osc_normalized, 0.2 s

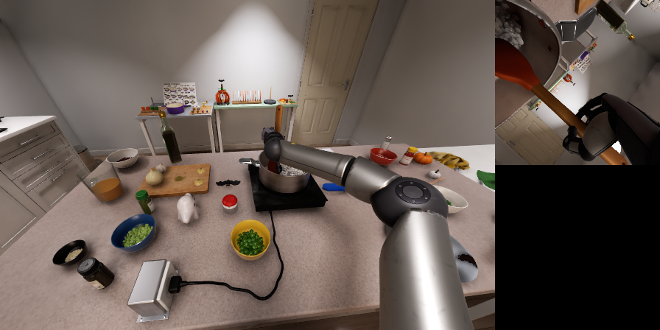R 732 -192 1179, 67 -72 -18, 73 68 -1, 7, tips 14 25 90, 15 52 91, 5 38 53, -8 37 47. Base. Head -6 35. Camera 139 -10 1465, 81 -8 -58, -10 -99 0

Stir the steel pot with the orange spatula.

[-0.158, -0.058, 0.005, 0.000, 0.000, 0.000, 1.00, 0.000, 0.000, 0.000, 0.000, 0.000, 0.000, 0.000, 0.000, 0.000, 0.000, 0.000, 0.000, 0.000, 0.000, 0.000, 0.000, 0.000]
